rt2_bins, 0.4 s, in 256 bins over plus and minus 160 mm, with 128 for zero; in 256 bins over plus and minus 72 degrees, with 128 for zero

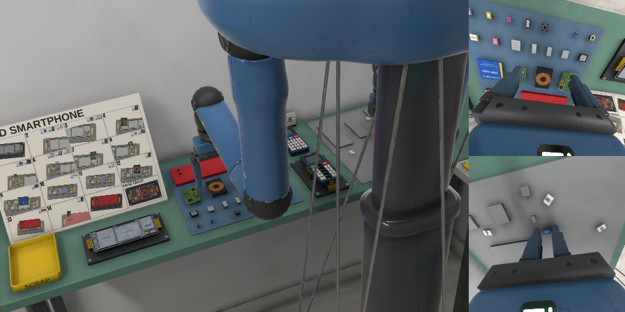R 421 -285 22, 0 0 -100, -100 0 0, 23. L 373 239 82, 0 0 -100, 0 100 0, 94. Base. Camera -842 538 1006, 79 -23 -57, -34 -94 -9

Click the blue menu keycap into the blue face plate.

0 128 128 125 128 128 128 230 128 128 128 128 128 128 0 128 128 128
